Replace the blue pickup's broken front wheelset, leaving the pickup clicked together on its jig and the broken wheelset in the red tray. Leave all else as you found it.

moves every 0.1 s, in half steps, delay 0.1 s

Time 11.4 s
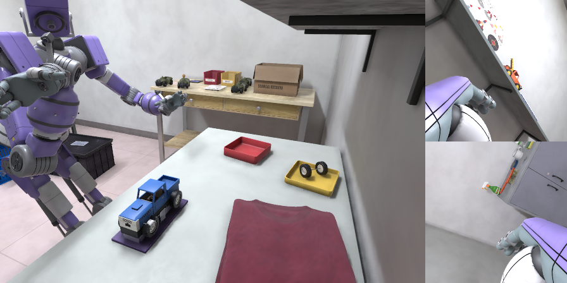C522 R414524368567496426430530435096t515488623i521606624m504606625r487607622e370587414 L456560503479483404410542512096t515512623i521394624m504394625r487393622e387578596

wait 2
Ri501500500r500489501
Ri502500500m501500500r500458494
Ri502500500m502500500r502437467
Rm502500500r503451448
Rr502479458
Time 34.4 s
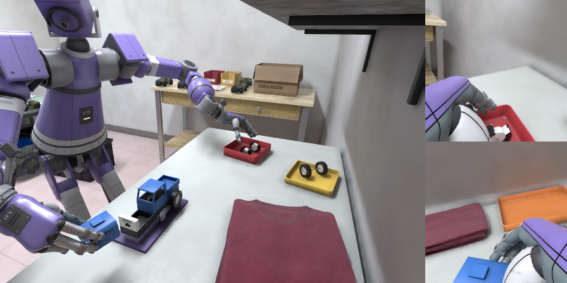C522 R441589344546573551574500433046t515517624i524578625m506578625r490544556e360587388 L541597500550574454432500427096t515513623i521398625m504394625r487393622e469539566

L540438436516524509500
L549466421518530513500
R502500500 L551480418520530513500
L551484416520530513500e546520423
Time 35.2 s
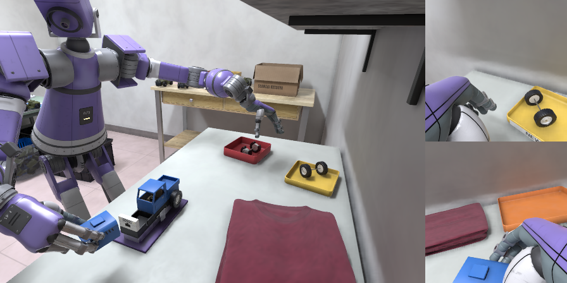C522 R442588344546573550574500433046t515517624i524578625m506578625r490544556e360587388 L559584470519590462409501459096t515512623i521398625m504394625r487393622e483543544

L530492450513518506500
L518496473507510503500
hold
hold
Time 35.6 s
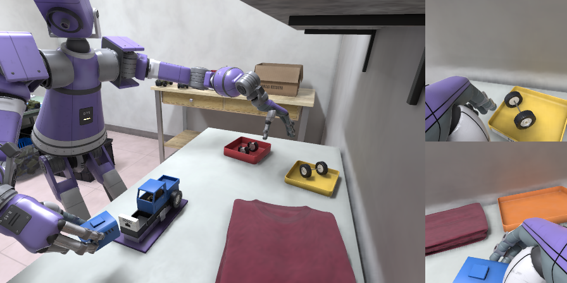C522 R442589344546573550574500433046t515517624i524578625m506578625r490544556e360587388 L564582461510594467405500470096t515512623i521398625m504394625r487393622e488543529

L498500500
hold
L500500500 B504502500
B516508500
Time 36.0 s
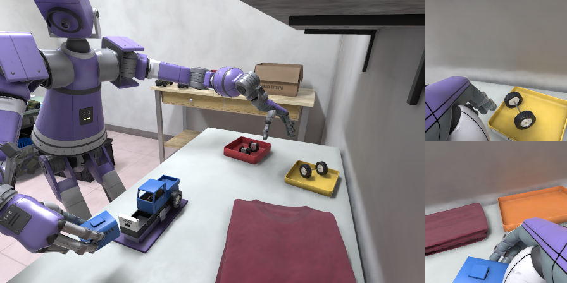C522 R442589344546573551574500433046t515517624i524578625m506578625r490544556e360587388 L564582461510594467405500470096t515512623i521398625m504394625r487393622e488543529

B530516500
B541521500
B545523500
B541521500
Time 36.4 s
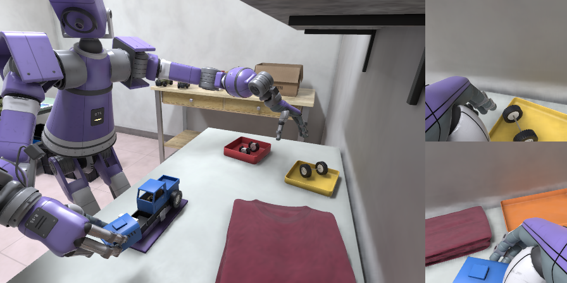C522 R456589342546573550574500433046t515517624i524578625m506578625r490544556e372587386 L579582459511594467405500470096t515512623i521398625m504394625r487393622e499543527

B529515500
hold
hold
hold
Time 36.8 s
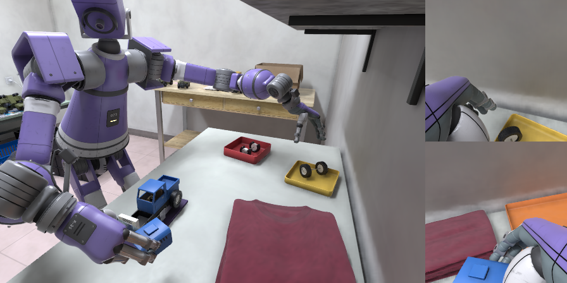C522 R468589340546573551574500433046t515517624i524578625m506578625r490544556e386587384 L591583457510594467405500470096t515512623i521398625m504394625r487393622e514543525

hold
hold
hold
hold
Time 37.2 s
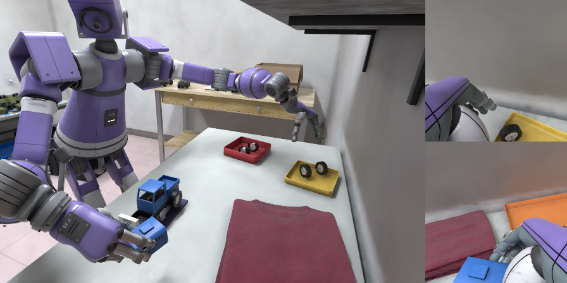C522 R467589340546573551574500433046t515517624i524578625m506578625r490544556e385587384 L589582457510594467405500470096t515512623i521398625m504394625r487393622e513543525

hold
hold
hold
hold
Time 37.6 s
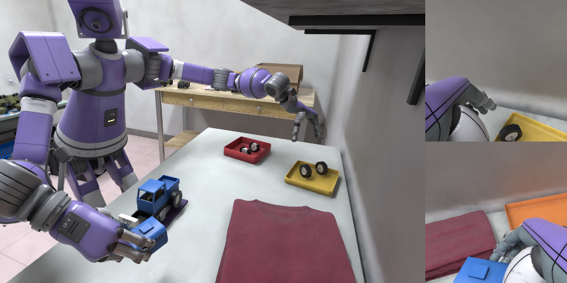C522 R467589340546573551574500433046t515517624i524578625m506578625r490544556e385587384 L589582457510594467405500470096t515512623i521398625m504394625r487393622e513543525

hold
L518518497
L537542492
L542570487
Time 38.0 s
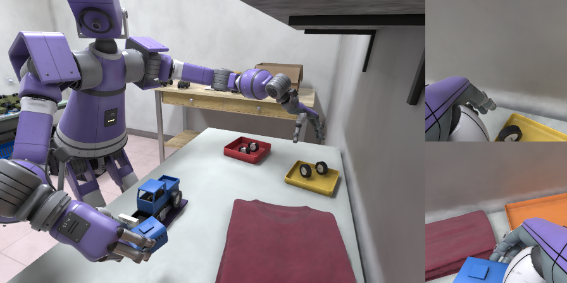C522 R467588340546573550574500433046t515517624i524578625m506578625r490544556e385587384 L592585457510594467405500470096t515512623i521397625m504394625r487393622e513543524

L538584485
L524586486
L512572486
L504558489
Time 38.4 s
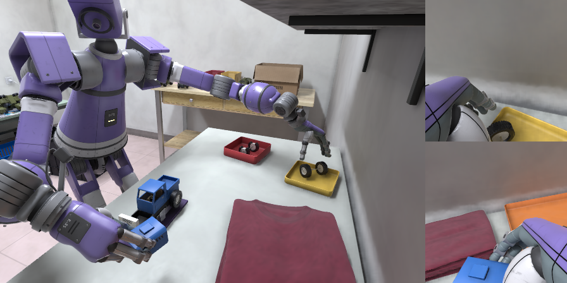C522 R467589340546573550574500433046t515517624i524578625m506578625r490544556e385587384 L598601454510594467405500470096t515512623i521397625m504394625r487393622e513549513

L503542491
L501524496
hold
hold
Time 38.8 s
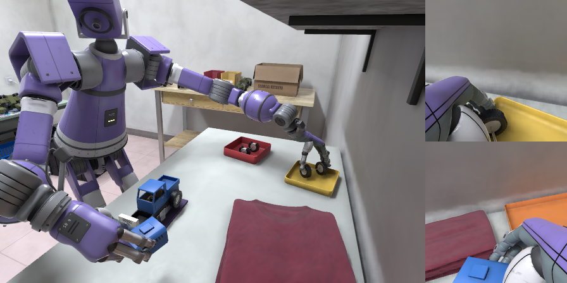C522 R467589340546573550574500433046t515517624i524578625m506578625r490544556e385587384 L599608452510594467405500470096t515512623i521397625m504394625r487393622e511552508

hold
hold
L500502500t500490501i500503500m500505500r500505500
Rt502538488 L500502500500502500500t500489501i500504500m500506500
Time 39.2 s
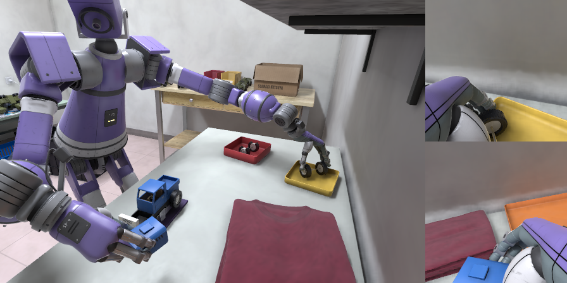C522 R467589340546573551574500433046t515517624i524578625m506578625r490544556e385587384 L599608452510594467405500470096t515511623i521397625m504394625r487394622e511552508

Lt500491501i501500500m500506500r500505500
L498502500t500498501i500496499m500506500r500505500
Lm500506500r500505500
Lm500506500r500505500
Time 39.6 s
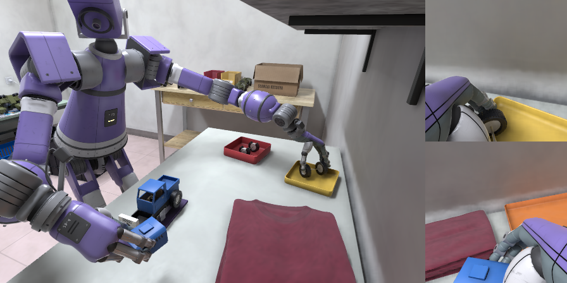C522 R467589340546573551574500433046t514517624i524577625m506578625r490544556e385587384 L598609452510594467404500471090t515505624i521398625m504402625r487401622e511553508

Lt499492501i500501500m500501500
Lt499484502i500505502m500502501r500501500
Lt499478501i500509502m500504500r500503500
Lm500507500
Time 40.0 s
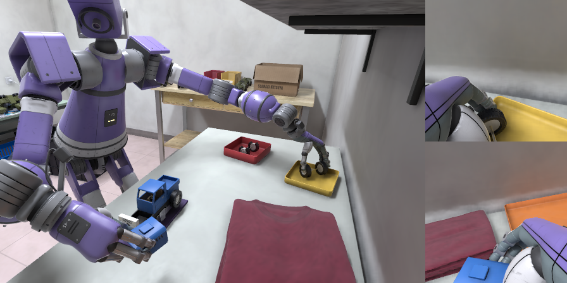C522 R467589340546573551574500433046t514517624i524577625m506578625r490544556e385587384 L598609452510594467404500471087t516502625i521399626m504402625r487402621e511553508

Lr501505501
hold
Lr501505501
L502498500
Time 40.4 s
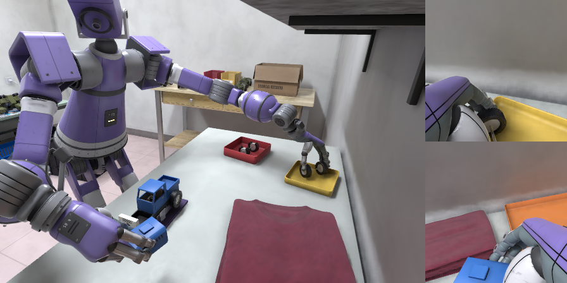C522 R467589340546573551574500433046t514517624i524577625m506578625r490544556e385587384 L598609452510594467404500471085t516502624i521400626m504402625r487402621e511553508

L502478500500502502500
L500450500502504500500
L500418500502508500500e512462524
L498402498502510500500e512454524
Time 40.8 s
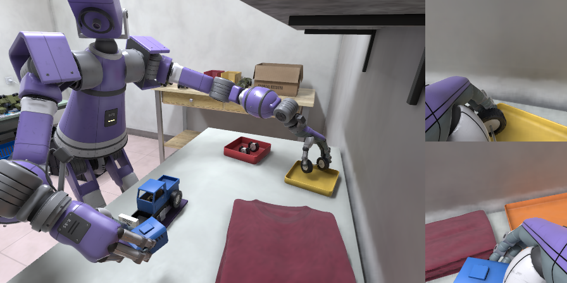C522 R467589340546573551574500433046t514517624i524577625m506578625r490544556e385587384 L598602452510594468404500472085t516502624i521400626m504402625r487402621e512551509

L482396489502512500500e511456527
L460406478502514502500e507466529
L437430464502516502500e503478530
L419456455502514502500
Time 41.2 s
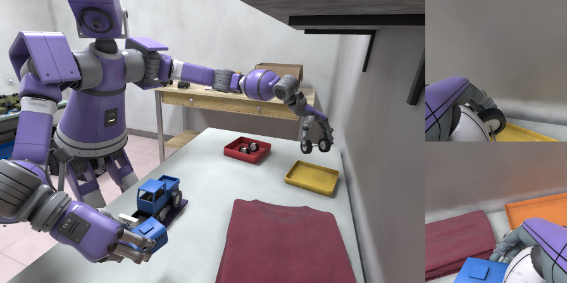C522 R467589340546573551574500433046t514517624i524577625m506578625r490544556e385587384 L593581449507595468402501481085t516502624i521400626m504402625r487402621e514542515

L406478449502514502500t497482501m501508501
L401492446502512500500
L404500448502512500500
L402502448502512502500e499506492
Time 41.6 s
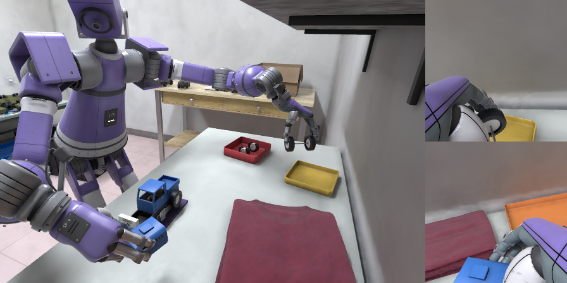C522 R467589340546573551574500433046t514517624i524577625m506578625r490544556e385587384 L573577439505595470400502490086t515502624i521400626m504402625r487402621e514542519

L402500448502512502500e500504488
L404502448502512502500t500481501e501506480
L401502444502512502500e501508469
Rt504538488m500480494 L401498444502512502500e500506464
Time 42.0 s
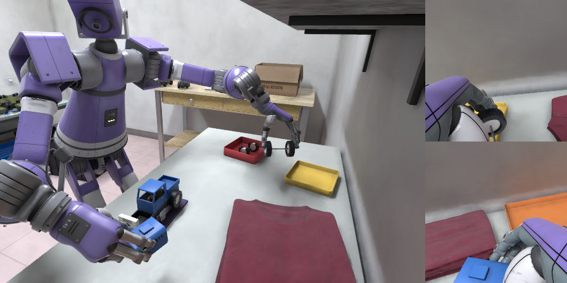C522 R467589340546573551574500433046t514517624i524577625m506578625r490544556e385587384 L553578428502596471400501499086t515502624i521401626m504402625r487402621e514543516

L401500446502512502500e499506458
L402502448502512502500e498508454
L404500448502512500500e497508448
L404500448502512500500e494508442
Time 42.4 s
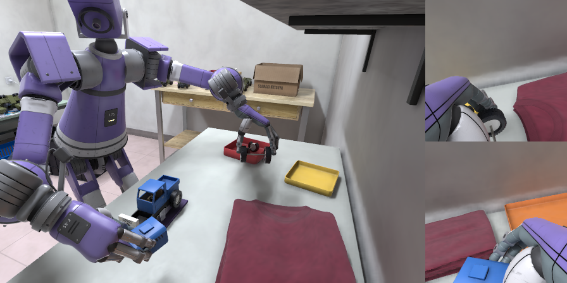C522 R467589340546573551574500433046t514517624i524577625m506578625r490544556e385587384 L532578416499596472400501508086t515502624i521401626m504402625r487402621e513545508

L404498448502512502500e489506437
L404500448502512502500e487506433
L399500446502512502500e482506428
L402502448502512502500e477506427
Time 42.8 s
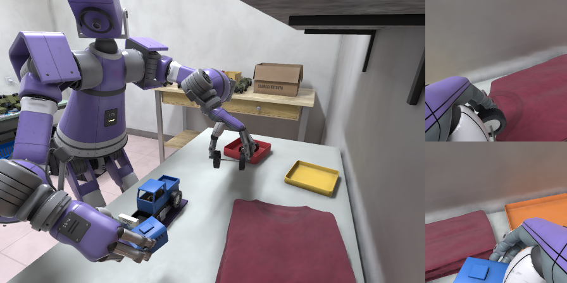C522 R467589340546573550574500433046t514517624i524577625m506578625r490544556e385587384 L511578405497596474401501516086t515502624i521401626m504402625r487402621e511546495

L404498448502512500500t501482501r500505501e473502425
L402502448502512500500e468502422
L404498448502512500500e466492423
L404498448502512502500e467474425
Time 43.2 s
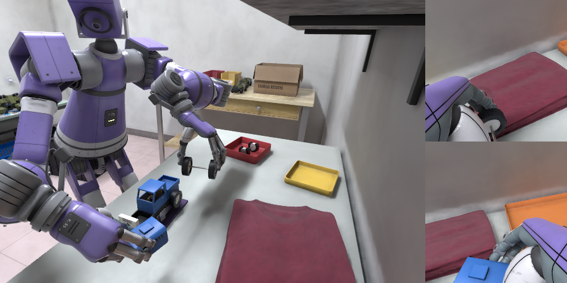C522 R467589340546573551574500433046t514517624i524577625m506578625r490544556e385587384 L490578394494597476403501525086t516502624i521401626m504402625r487402622e506547479

L404498448502512502500e465458427
L402500448502512500500e457462426
L404504448502512500500e449474430
Rt505538488 L410510450500512502500e444486436
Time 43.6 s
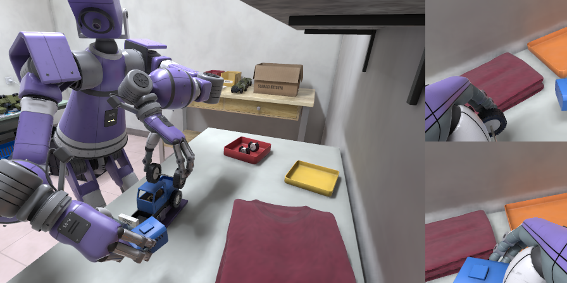C522 R467589340546573550574500433046t514517624i524577625m506578625r490544556e385587384 L470578383493597478406500533086t516502624i521401626m504402625r487403622e498540463

L426524460500510502500e451502452
L444540471500506500500t498481501m500507500r500503500e458516467
L467554483500504500500e473526482
L485556493
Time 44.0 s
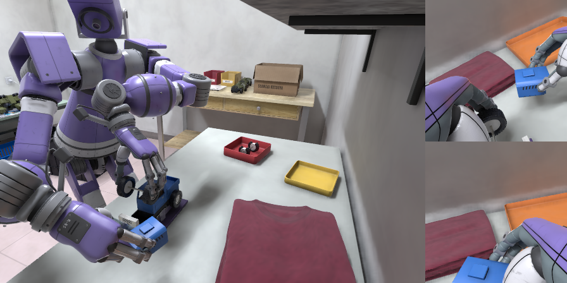C522 R467588340546573550574500433046t516517624i524578626m506578625r490544556e385587384 L455584375491597479408500538086t516502624i521401626m504402625r487402622e487540452

L498556498
L500548500
L500532500t499482501r501505501
hold
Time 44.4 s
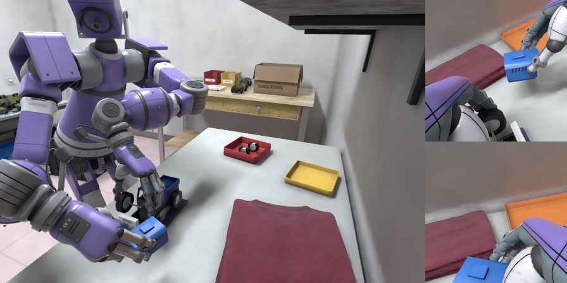C522 R467589340546573551574500433046t516517624i524578626m506578625r490544556e385587384 L454595375491597480408499539085t515502624i521401626m504402625r487402622e485546452

hold
L500500502
L500504502
L500508500500502498500m501507500r500504500
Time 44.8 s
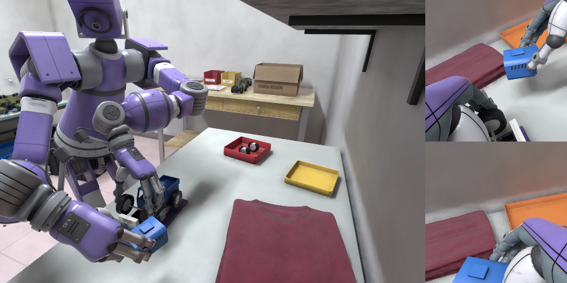C522 R467589340546573551574500433046t516517624i524578626m506578625r490544556e385587384 L454596375491597479408499539086t515502624i521401626m504402625r487402622e485547452

L500510498
L500510500
L500510500
L500510500
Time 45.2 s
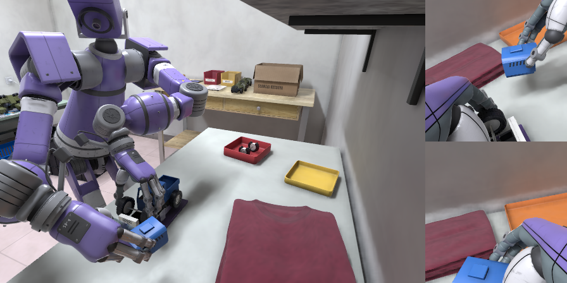C522 R467589340546573551574500433046t516517624i524578626m506578625r490544556e385587384 L454598375491597479408500540086t515502624i521401626m504402625r487402622e485548452

L500510500e497518505
L500510500e495524505
L500512500e497520505
L500510500
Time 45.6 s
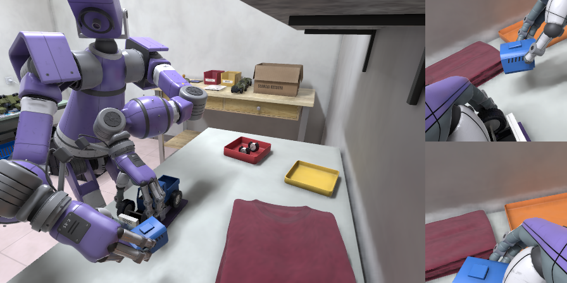C522 R467589340546573551574500433046t516517624i524578626m506578625r490544556e385587384 L454600375491597479408500540086t515502624i521401626m504402625r487402622e484551453

L500510500
L500510500
L500512500
L500512500
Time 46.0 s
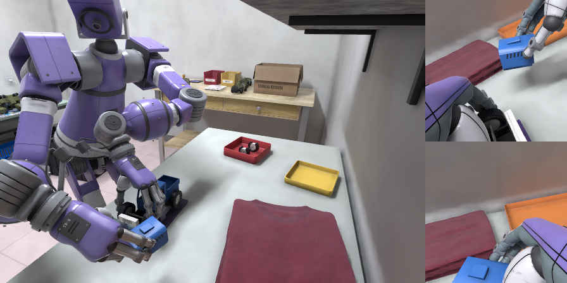C522 R467588340546573550574500433046t516517624i524578626m506578625r490544556e385588384 L454602375491597479408500540086t515502624i521401626m504402625r487402622e484553453

L500510500
L500510500e495514505
L500510500e493520507
L500512500e493520507
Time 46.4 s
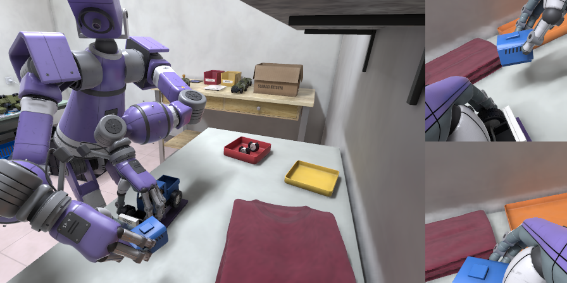C522 R467588340546573550574500433046t516517624i524578626m506578625r490544556e385587384 L454604375491597479408500540086t515502624i521401626m504402625r487402622e483555454

L500512500e497516505
L500510500
L502506500
Rt502538488
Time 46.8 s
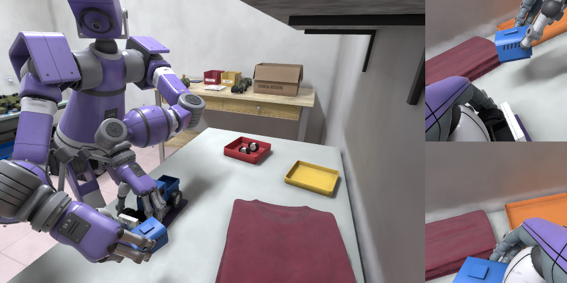C522 R467589340546573551574500433046t516517624i524578626m506578625r490544556e385588384 L454606375491597479408500540086t516502624i521401626m504402625r487402621e482558454

hold
hold
L500502502t499489501i500503501m500504500r500503501
L500500502t500498500i500501500m500501500r500501500
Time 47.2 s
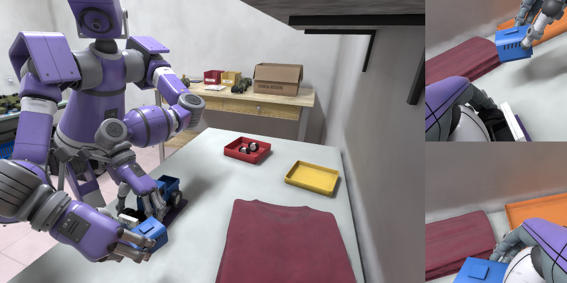C522 R467589340546573550574500433046t515517624i524577626m506578625r490544556e385587384 L454606375491597479408500540086t516502624i521401626m504402625r487402621e482558454

Lt500501500i500499500m500499500r500499500
Lt499501500i500499500m500499500r500498500
Lt499502500i500498500m500498500r500497500
Lt499502500m500497500r500497500
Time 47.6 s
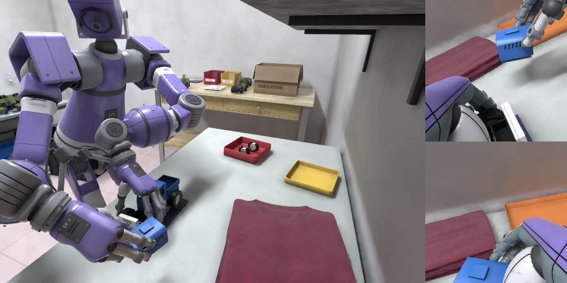C522 R467589340546573551574500433046t515517624i524577626m506578625r490544556e385588384 L454606375491597479408500540090t516504624i521398625m504401625r487400622e482558455

Lt500508499i500498499m500493500r500493500
Lt500507499i500496499
L500498500i499495498
L500478500i499494498
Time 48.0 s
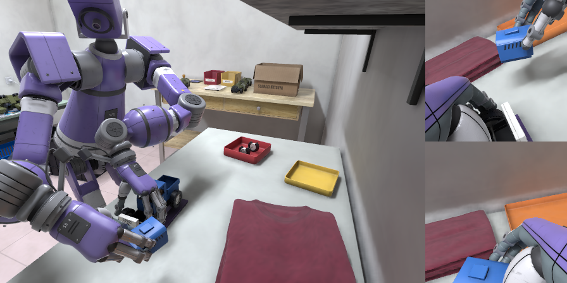C522 R467589340546573551574500433046t515517624i524577626m506578625r490544556e385587384 L454606375491597479408500540096t516512623i521397625m504394625r487393622e482558455

L500450500i500496499
L502420502i500498499e513460492
R498500502 L505404505496500501500e525436492
R489498516498492500500 L516414522484500503500i500501500e548446518
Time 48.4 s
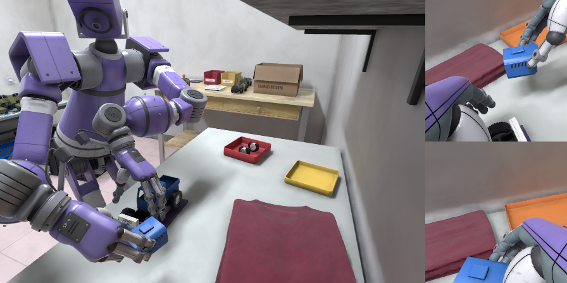C522 R467588340546573551574500433046t515517624i524577626m506578625r490544556e385587384 L455594375491597479408501540096t516513623i521394624m504394625r487393622e484554454

R476494535498484500500t504538488 L529436542473500507500e564478552
R461488555496474503500 L539460552465502508500
R451486569496468503500 L540482554465502508500
R448488576496466503500 L540494554465502508500
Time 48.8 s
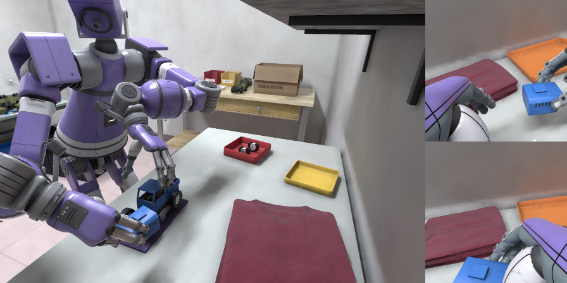C522 R460587349538575554582499443046t515517624i524577626m506578625r490544556e381588385 L461582383487591460409505540096t516513623i521395624m504394625r487393622e495548463

R452490577496468503500 L537496552465500506500
R470502572496474503500 L532498543470500505500
R487514565498482502500 L522498531479500506500
R503520550 L513498516489500504500
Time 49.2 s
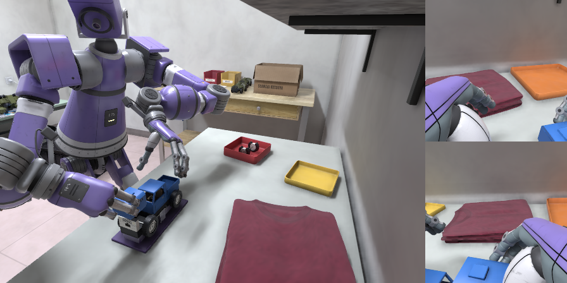C522 R452586364526577558592499461046t515517624i524577626m506578625r490544556e374590388 L468580392483578440408510539096t516513623i521395624m504394625r487393622e505555482

R510520537 L505500505496500501500
R508514521
R503506508
hold
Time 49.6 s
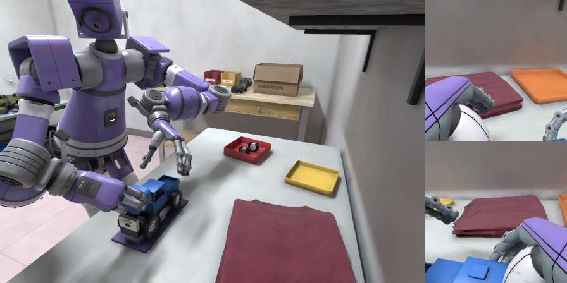C522 R453590371524577559593499462046t515517624i524577626m506578625r490544556e372593392 L469580393482576438408510539096t516513623i521395624m504394625r487393622e506556487

hold
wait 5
R498502500
R498506500e505506507
R500508500502502500500e504506510
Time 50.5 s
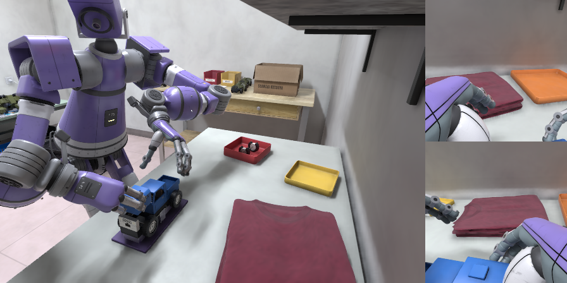C522 R453590371524577559593500463046t515517624i524577626m506578625r490544556e372593393 L469580393482576438408510538096t516513623i521395624m504394625r487393622e506556487

R502510500
R500510500
R501510504
R503508506
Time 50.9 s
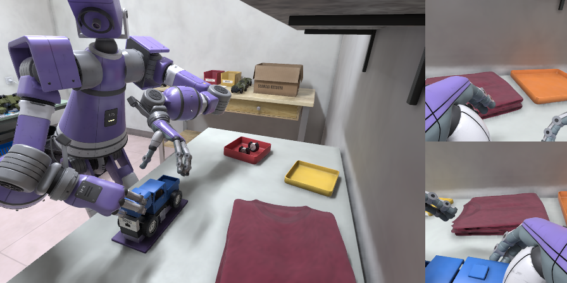C522 R453592371525576560592500462046t515517624i524577626m506578625r490544556e373594394 L469580393482576438408510539096t516513623i521395624m504394625r487393622e506556487

R503508504
R500510502
R500512502498500502500
R500512502
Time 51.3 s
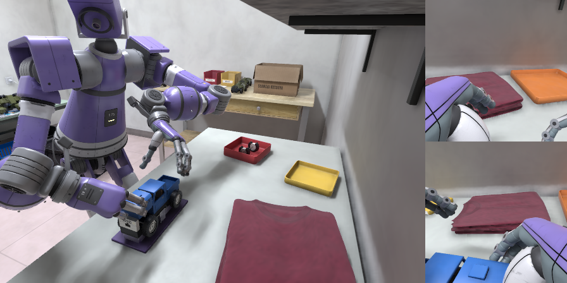C522 R453594371525576560592500462046t515517624i524577626m506578625r490544556e372595395 L469580393482576438408510539096t516513623i521395624m504394625r487393622e506556487

R498510500496500501500
R498510500496500501500
R498510498
R500510498
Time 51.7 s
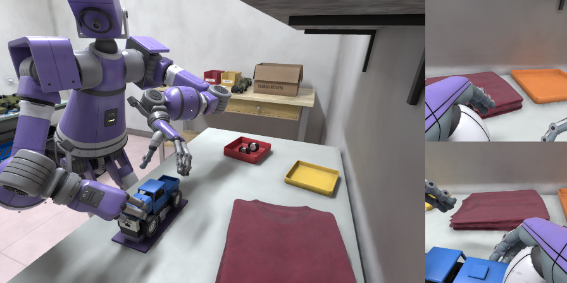C522 R453596371524578558592500462046t515517624i524577626m506578625r490544556e371595396 L469580393482576438408510538096t516513623i521395624m504394625r487393622e506556487

R502510498
R502510500498500500500
R500510500
R500510500500500500500t505538488
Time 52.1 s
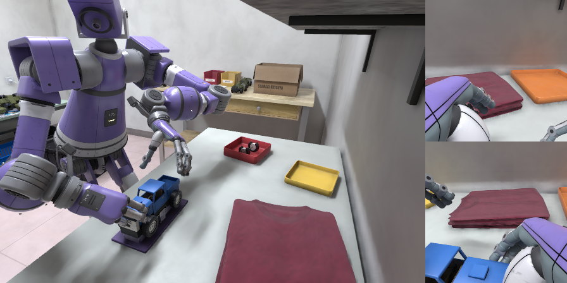C522 R453599371524579557592500462046t515517624i524577626m506578625r490544556e371595397 L469580393482576438408510538096t516513623i521395624m504394625r487393622e506556487

R500512500
R500510500502500500500
hold
hold
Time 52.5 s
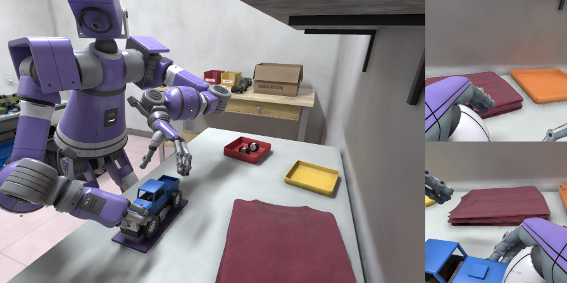C522 R453601371524578558592500462046t516517624i524578626m506577625r490544556e371596398 L469580393482576438408510538096t516513623i521395624m504394625r487393622e506556487

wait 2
R500506500 L506502489499500494500
R500510500 L514506475498500486500
R500514500 L522512462497498480500
R500520500 L525518459496498478500
